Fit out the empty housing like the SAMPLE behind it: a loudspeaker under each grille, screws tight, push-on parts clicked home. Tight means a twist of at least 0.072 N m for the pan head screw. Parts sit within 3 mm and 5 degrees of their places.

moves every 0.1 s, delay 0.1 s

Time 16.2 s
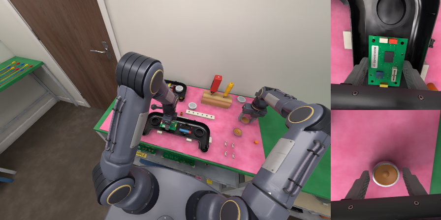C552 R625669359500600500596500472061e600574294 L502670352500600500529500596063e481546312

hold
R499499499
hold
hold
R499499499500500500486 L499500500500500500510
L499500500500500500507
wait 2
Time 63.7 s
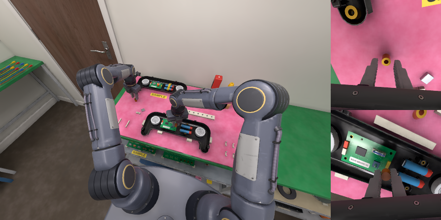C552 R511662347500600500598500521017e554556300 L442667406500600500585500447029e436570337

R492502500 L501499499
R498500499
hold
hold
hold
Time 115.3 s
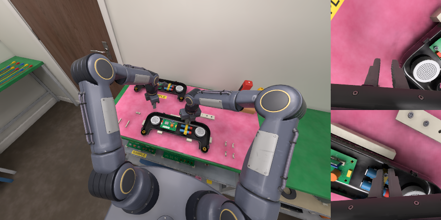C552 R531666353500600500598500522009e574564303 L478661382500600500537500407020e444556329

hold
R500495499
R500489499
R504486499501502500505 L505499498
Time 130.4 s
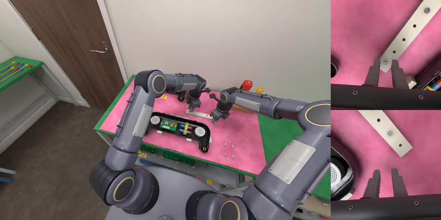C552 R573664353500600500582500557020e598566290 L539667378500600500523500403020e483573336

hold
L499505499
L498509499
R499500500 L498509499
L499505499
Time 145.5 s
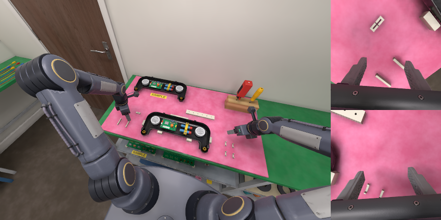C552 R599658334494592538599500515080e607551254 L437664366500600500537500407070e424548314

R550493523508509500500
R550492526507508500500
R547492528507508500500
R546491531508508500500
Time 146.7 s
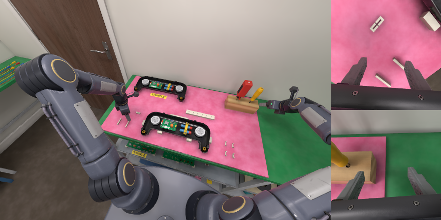C552 R660651376514575565598501478080e623581269 L437664366500600500537500407070e424548314

R515523522504504498500
R508529512
R502529505
R500523501
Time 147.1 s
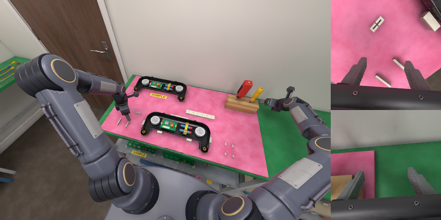C552 R668660387520571568596500472080e622596280 L437664366500600500537500407070e424548313

R499511499
R499504499
R499501499
R499501499
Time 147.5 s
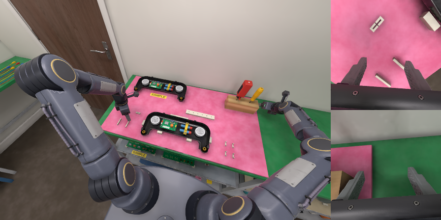C552 R668667387520571568596500472080e622600281 L437664366500600500537500407070e424548313

hold
hold
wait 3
R498498500
hold
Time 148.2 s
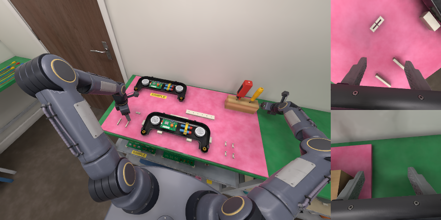C552 R668668387520571568596500472080e622601281 L437664366500600500537500407070e424548313

hold
R499499499
hold
R498499499
R493499500
R487499501
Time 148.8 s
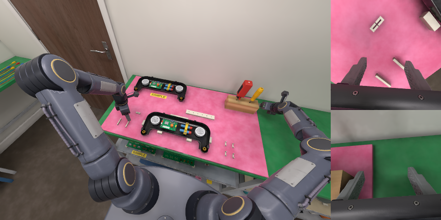C552 R668667387520571568596500472080e622600281 L437664366500600500537500407070e424548313

R483499503
R478499505
R474499507
R471499508
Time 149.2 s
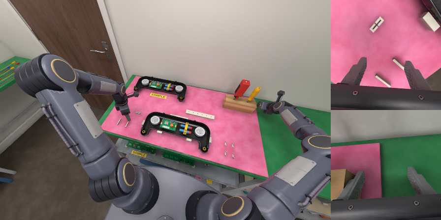C552 R662668388520571568596500472079e621596282 L437664366500600500537500407070e424548313

R469499508
R469499507
R469499508
R470499508
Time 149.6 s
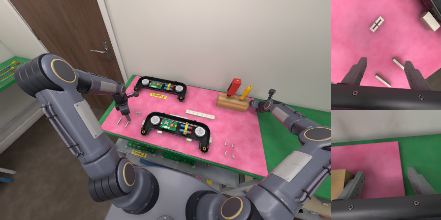C552 R650668392520571568596500472079e616589286 L437664366500600500537500407070e424548313

R469499508
R469499508
R470499507
R470498508
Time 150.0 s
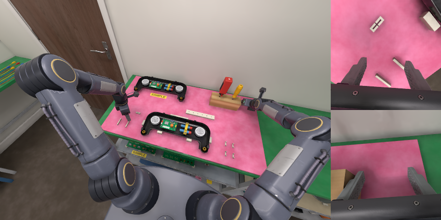C552 R639668395520571568596500472079e609583292 L437664366500600500537500407070e424548313

R473498507
R478498505
R483499504
R489499503
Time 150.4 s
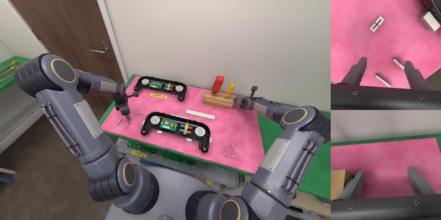C552 R628667398520571568596500472079e601579297 L437664366500600500537500407070e424548313

R495499500
R501497497
R505485490
R506474484
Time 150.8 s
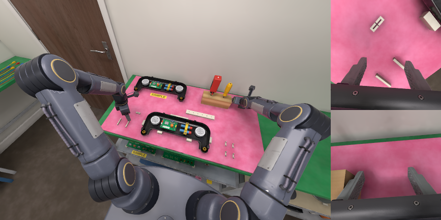C552 R626667399520571568596500472080e599578298 L437664366500600500537500407070e424548313

R503478488
hold
hold
hold
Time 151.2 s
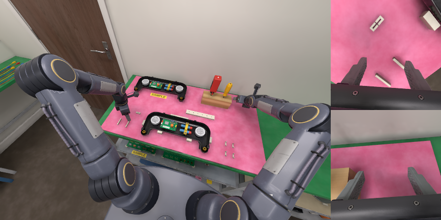C552 R628660395520571568596500472080e600572293 L437664366500600500537500407070e424548314

hold
hold
R501499498
hold
hold
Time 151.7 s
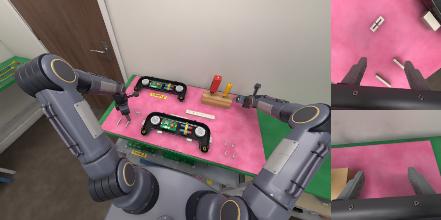C552 R628660394520571568596500472080e601572293 L437664366500600500537500407070e424548313

hold
R494486495500501500490
R486473490
R475465485
R467466481
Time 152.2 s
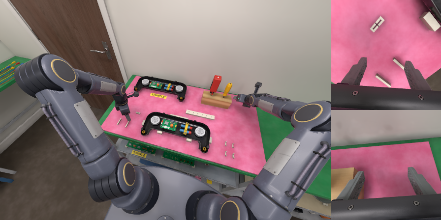C552 R625654392520571568596500471080e597566291 L437664366500600500537500407070e424548313

R463468483
R461470486
R460473491
R460475495e471481491
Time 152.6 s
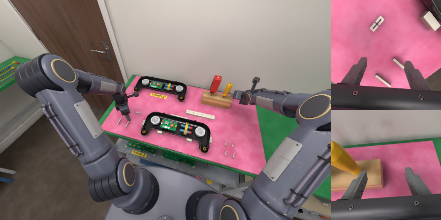C552 R610641386520571568596500471070e584551286 L437664366500600500537500407070e424548313

R461476500e473485493
R462477504
R461478509
R462478512
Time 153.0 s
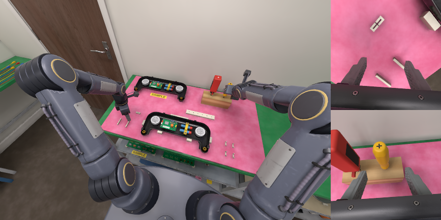C552 R593630386520571568596500471070e571543283 L437664366500600500537500407070e425548313

R466481515
R470483516
R479489512
R486493508
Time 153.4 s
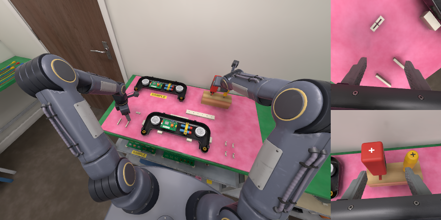C552 R578622392521571567596500471070e562542284 L437664366500600500537500407070e425548313

R494497503
hold
hold
hold
hold
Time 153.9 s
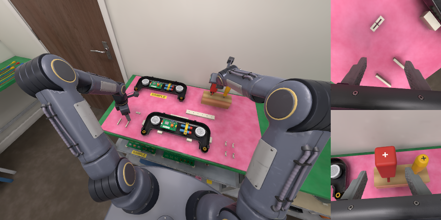C552 R574620395520571568596500471070e560543285 L437664366500600500537500407070e425548313

hold
R501500499
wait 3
R503505506
R506512513501499500500
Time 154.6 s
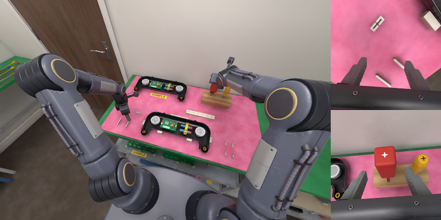C552 R574621395520571568596500471070e560543285 L437664366500600500537500407070e425548313

R507518518
R507519518
R505517516
R504514513
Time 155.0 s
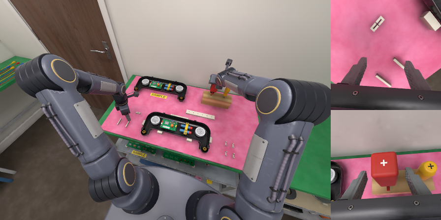C552 R577628402520570568596500472070e561549293 L437664366500600500537500407070e425548313

R504509508
R502504504
R501501501
hold
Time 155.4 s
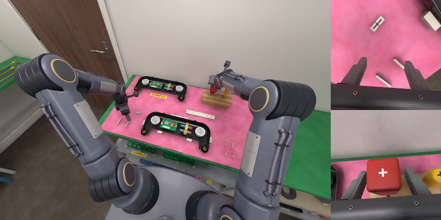C552 R578632407520570568596500472070e562554298 L437664366500600500537500407070e425548313

hold
R501499498500500500461
hold
hold
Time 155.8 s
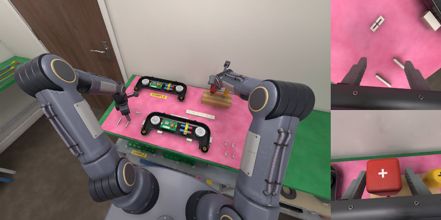C552 R578633407520570568596500472068e562554298 L437664366500600500537500407070e425548313

hold
hold
hold
R500497499
R500484499
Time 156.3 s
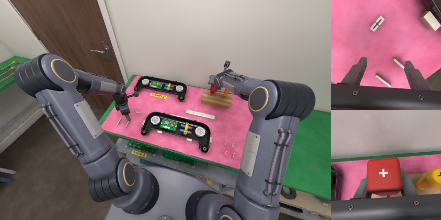C552 R578633407520570568596500472042e562554298 L437664366500600500537500407070e425548313

R500467499
R500454498
R499452497
R495467493501497500500
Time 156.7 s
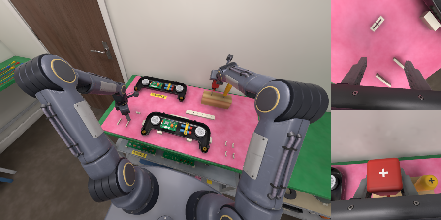C552 R578621407520571568596500472042e564550294 L437664366500600500537500407070e425548313

R488489486500494500500
R479500476500490500500
R470503467500486500500
R467504463500484500500
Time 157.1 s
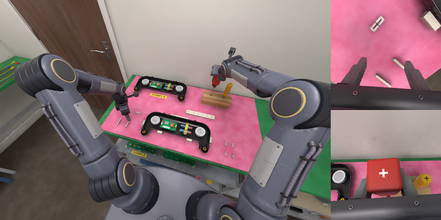C552 R573614401514570570598500480042e566545286 L437664366500600500537500407070e424548313

R467505463500484500500
R468506464500485500500
R467506463500484500500
R467505463499484500500
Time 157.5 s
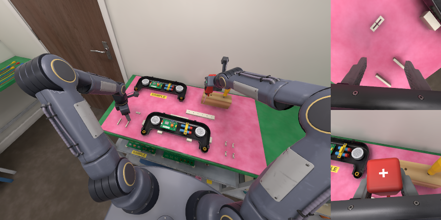C552 R558616386498570571600500504042e570539275 L437664366500600500537500407070e425548313

R467505462499484500500
R467506462500484501500
R467506463500484501500
R470505466500486500500
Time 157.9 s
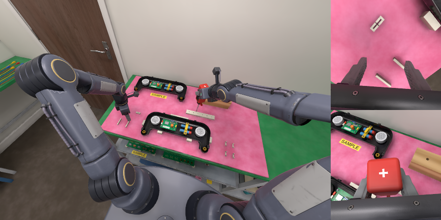C552 R543619370480570568596500528042e576537266 L437664366500600500537500407070e425548313

R473504468500487500500
R479503475499490500500
R488502485500494500500
R494504493500497500500
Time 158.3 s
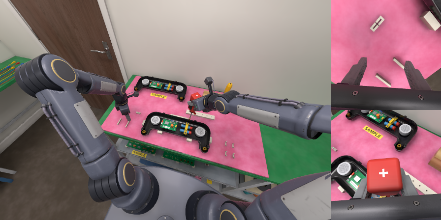C552 R532621357468571563589500545042e580536262 L437664366500600500537500407070e425548314

R499506497
R500504499
hold
hold
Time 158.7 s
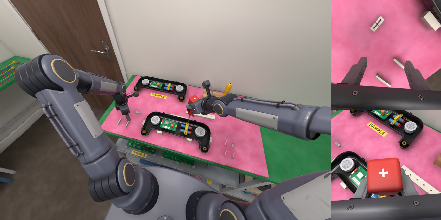C552 R530624356467571562588500548042e580537263 L437664366500600500537500407070e425548314

hold
R500500499
R500502499499501500500
R500503499
R500504499
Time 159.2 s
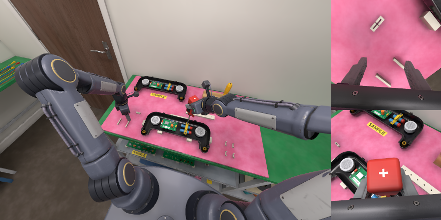C552 R530625356467571562588500547042e579537263 L437664366500600500537500407070e425548314

R500506498
R500506498
R501507499
hold
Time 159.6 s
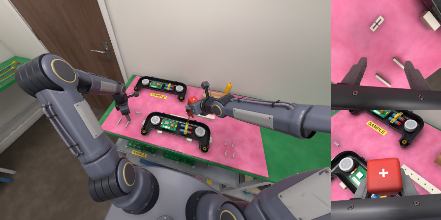C552 R530626356467571562588500547042e578537265 L437664366500600500537500407070e425548314

R501508499
hold
hold
hold
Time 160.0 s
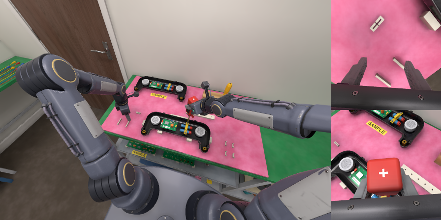C552 R530626356467572562588500547042e579537265 L437664366500600500537500407070e425548314

R501508499
hold
R501508499
hold
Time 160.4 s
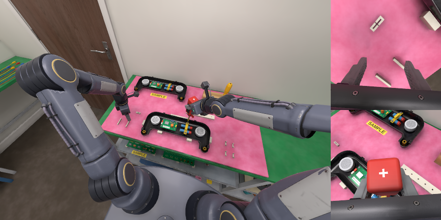C552 R530626356467572562588500547042e579537265 L437664366500600500537500407070e425548314

R501508499
hold
R501508499
hold
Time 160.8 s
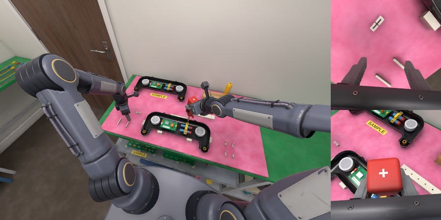C552 R530626356467572562588500547042e579537265 L437664366500600500537500407070e425548314

R501508499
hold
R501508499
hold
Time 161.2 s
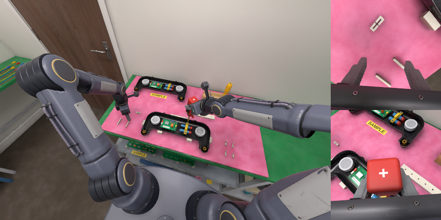C552 R530626356467572562588500547042e579537265 L437664366500600500537500407070e425548314

R501508499
hold
R501508499
hold
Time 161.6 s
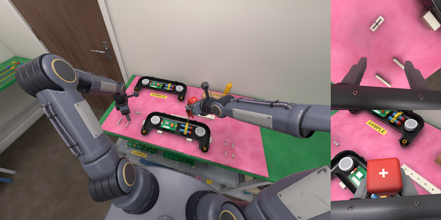C552 R530627356467572562588500547042e578537265 L437664366500600500537500407070e425548314

R501508499
hold
hold
hold
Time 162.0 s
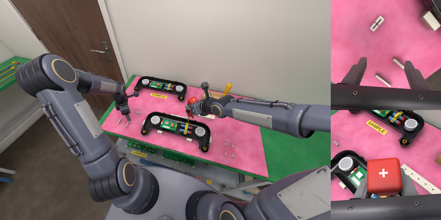C552 R530627356467572562588500547042e579537266 L437664366500600500537500407070e425548314

hold
hold
R501507499
hold
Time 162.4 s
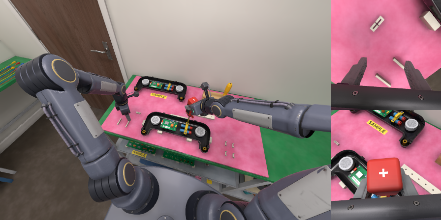C552 R530627356467571561588500548042e579537266 L437664366500600500537500407070e425548314

hold
hold
hold
hold
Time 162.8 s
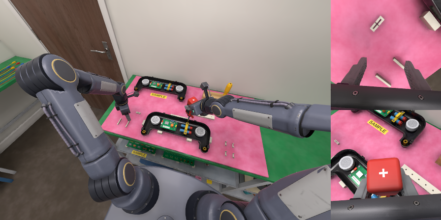C552 R529627356466572561587499549042e579537266 L437664366500600500537500407070e425548314

hold
R501504499500498501500
R500500498500495500500
R499499498500493500500
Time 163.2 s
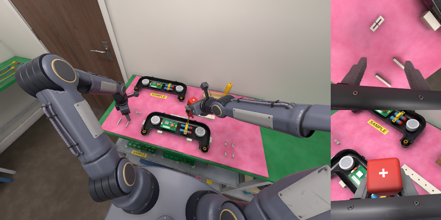C552 R530627356465572560586500551042e583539266 L437664366500600500537500407070e425548314

R499496498501494500500
R500491498501496500500
R499486499
R492491500500502500500
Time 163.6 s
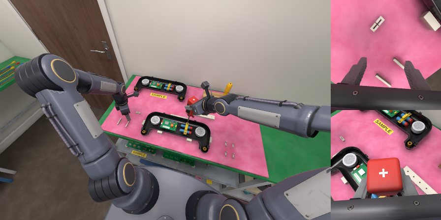C552 R529625356461572558582499557042e587541266 L437664366500600500537500407070e424548313

R483498501500504501500e482494507
R471502503500506501500e469492513
R465503504500507500500e456490513
R470502503500506500500e458491509
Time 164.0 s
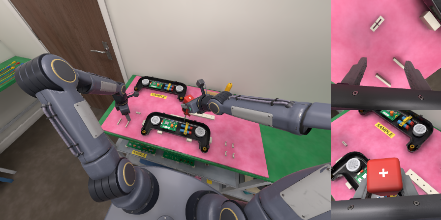C552 R522624357463571560585500552042e579538268 L437664366500600500537500407070e424548314

R482501501500504500500e471495504
R492503500e483498503
R498505499e491500503
R501504498e497500503
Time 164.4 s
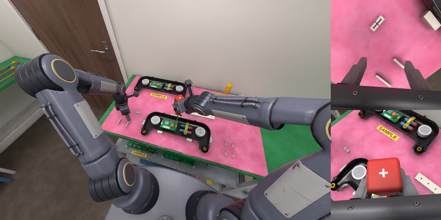C552 R513626358467572562588500547042e566535270 L437664366500600500537500407070e425548314

Re500500501
hold
hold
R500499498500501500500
